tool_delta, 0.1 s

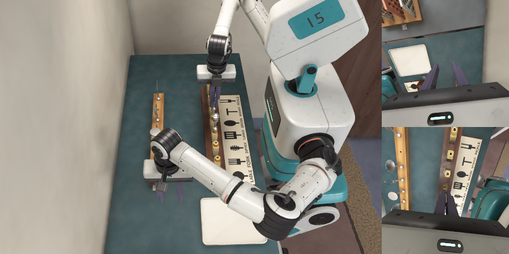R 86 924 926, 0 100 0, 100 0 3, 4. L -59 927 533, 0 100 0, -100 0 -3, 43. Base. Camera 1106, 0 75 66, 100 0 0

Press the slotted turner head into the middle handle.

R498500506500500500496 B500500500
